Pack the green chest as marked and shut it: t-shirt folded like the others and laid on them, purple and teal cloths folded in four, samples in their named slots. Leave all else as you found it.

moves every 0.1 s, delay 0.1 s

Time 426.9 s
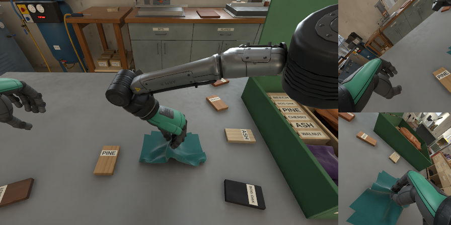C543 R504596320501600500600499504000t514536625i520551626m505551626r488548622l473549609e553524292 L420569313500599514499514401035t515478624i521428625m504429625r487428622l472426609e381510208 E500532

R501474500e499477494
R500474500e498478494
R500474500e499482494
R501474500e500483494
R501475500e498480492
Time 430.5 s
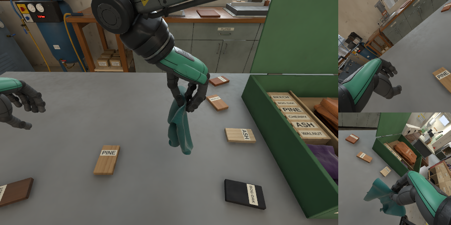C543 R512559317501600500598499520000t514536625i520551626m505551626r488548622l473549609e563495279 L420568313500599514499514401035t515478624i521428625m504429625r487428622l472426609e381510208 E500532

R527480491500486500500e532481477
R529484490500486500500e536490480
R531487490500486500500
R532489490499485500500
R532489489499485500500
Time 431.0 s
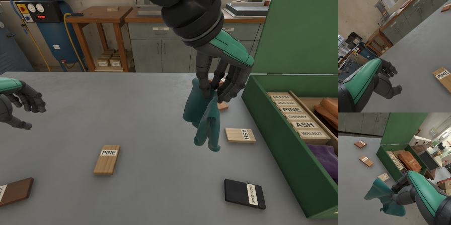C543 R526550313500600500591500542000t515536625i520551626m505551626r488548622l473549609e580488268 L420568313500599514499514401035t515478624i521428625m504429625r487428622l472426609e381510208 E500532

R533490488500485500500
R534490488500486500500
R535491488500486500500
R535492488499486500500
R536494488500485499500
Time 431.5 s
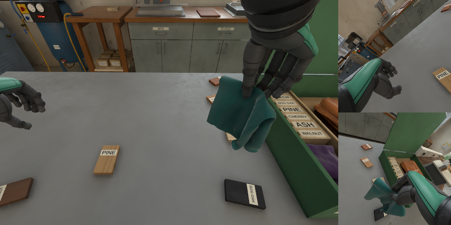C543 R543545307500600500577500564000t515536625i520551626m505551626r488548622l473549609e602492257 L420568313500599514499514401035t515478624i521428625m504429625r487428622l472426609e381510208 E500532

R536494488500485499500
R535496488500485500500e538540473
R535497489499485500500e535546475
R535499489499486500500e530548474
R535500490499487500500e524546472
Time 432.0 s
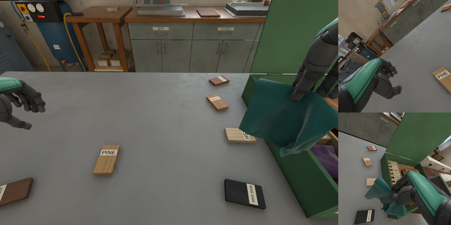C543 R561542302500600500558500582000t515536625i520551626m505551626r488548622l473549609e622510243 L420568313500599514499514401035t515478624i521428625m504429625r487428622l472426609e381510208 E500532

R535501489499488500500
R535501490499488500500
R535502490499488500500
R535503490499488500500
R535504490499488500500 L500500500
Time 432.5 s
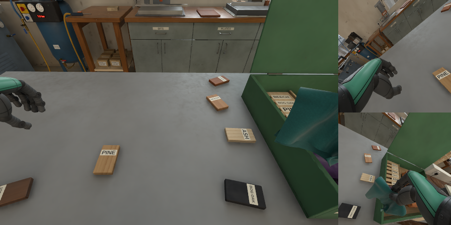C543 R579542296500600499539501592000t515536625i520551626m505551626r488548622l473549609e631531227 L420568313500599514499514401035t515478624i521428625m504429625r487428622l472426609e381509208 E500532

R534504490499488500500e501529468
R533505491499489500500
R532506491499490500500
R528506492500491500500
R525506493499492500500
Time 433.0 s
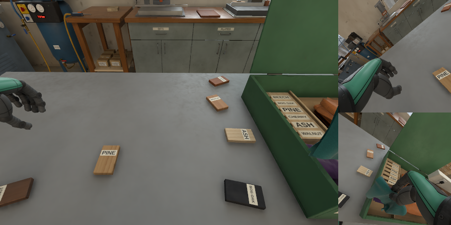C543 R596545292500600498520502598000t515536625i520551626m505551626r488548622l473549609e630546212 L420568313500599514499514401035t515478624i521428625m504429625r487428622l472426609e381510208 E500532

R521505495499493500500
R518505496500494500500
R514504497500495500500
R510503497500496500500
R505501498
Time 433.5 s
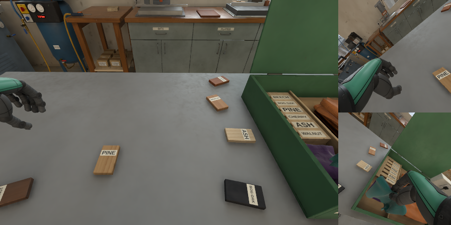C543 R606548289500600497509503600000t515536625i520551626m505551626r488548622l473549609e628552205 L420568313500599514499514401035t515478624i521428625m504429625r487428622l472426609e381510208 E500532

hold
hold
hold
E498500
E482502
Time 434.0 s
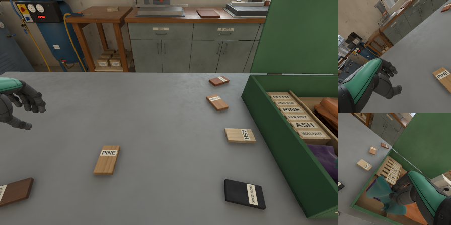C543 R608548288500600497507503600000t516536625i520551626m505551626r488548622l473549609e628553204 L420568313500599514499514401035t515478624i521428625m504429625r487428622l472426609e381510208 E500532

E452505
E418509
E393512
E386513
E401512
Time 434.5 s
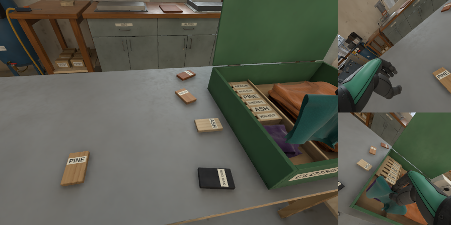C544 R589548312501600497482503598000t516536625i520551626m505551626r488548622l473549609e629552236 L401568291497599514524514404035t515478624i521428625m504429625r487428622l472426609e389509179 E485534

E433508
hold
hold
hold
hold
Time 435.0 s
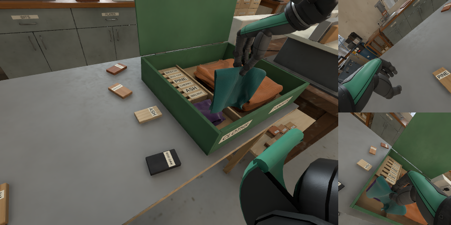C545 R554547337502600497450503586000t516536625i520551626m505551626r488548622l473549609e618552279 L385567252492599512555514418035t515478624i521428625m504429625r487428622l472426609e411509143 E465536

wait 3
R499500500
R498500500 B499498500
R496500499 B499497500
R496499499 B498495500
R495500499 B497494500
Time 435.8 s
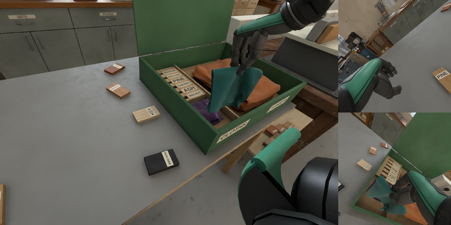C545 R552547337502600497449503586000t516536625i520551626m505551626r488548622l473549609e618552280 L384567252492599512555514418035t515478624i521428625m504429625r487428622l472426609e412509143 E465536

R492500499 B496492500
R491500498 B496492500
R490499498e497499508 B496491500
R489500498e497497507 B496490500
R487500497e498494506 B495488500
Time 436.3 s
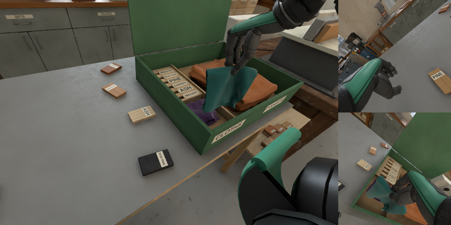C545 R548547336502600497449503586000t516536625i520551626m505551626r488548622l473549609e617550282 L385567252492599512555514418035t515478624i521428625m504429625r487428622l472426609e411508143 E465536

R487499497e497491507 B495487500
R487500497e497494508 B494486500
R485499497 B494485500
R483500497 B493485500
R483499497 B493484500
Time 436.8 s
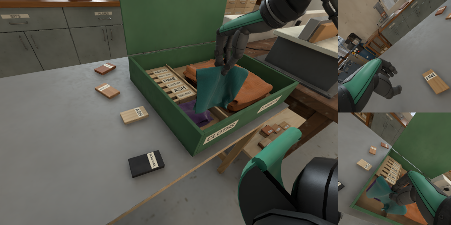C545 R541547335502600497449503586000t516536625i520551626m505551626r488548622l473549609e615547285 L385567252492599512555514418035t515478624i521428625m504429625r487428622l472426609e411508142 E465536

R484500497 B493484500
R483500496 B493483500
R483500497 B492484500
R482500497 B492483500
R482499496 B493483501
